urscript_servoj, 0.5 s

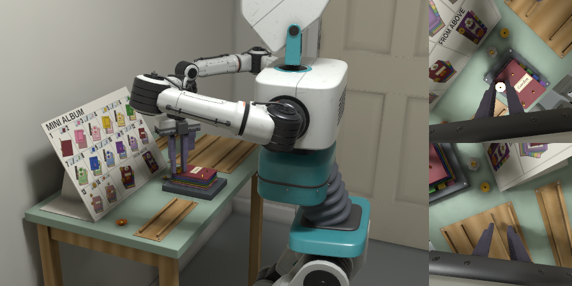R joints 88 47 -88 103 89 -91 1, 461 -217 46, 0 0 -100, 82 -57 0, 33. L joints 104 15 -103 101 -79 79 -143, 401 10 60, 0 0 -100, -72 -69 0, 23. Torso joints 296. Base. Camera -188 1409 728, 30 -88 -36, -95 -32 0
servoj([1.5373, 0.8199, -1.5387, 1.8008, 1.5461, -1.5838, 0.0133]) # right
rq_move(189) # right
servoj([1.8075, 0.2536, -1.7977, 1.7544, -1.3702, 1.3709, -2.4928]) # left
rq_move(210) # left
set_torso([0.296])
set_base([0.000, 0.000, 0.0000])

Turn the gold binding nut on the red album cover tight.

rq_move(187) # right
servoj([1.7823, 0.2590, -1.7699, 1.7553, -1.3931, 1.3956, -2.8557]) # left
rq_move(185) # left
set_base([0.000, 0.000, -0.0001])
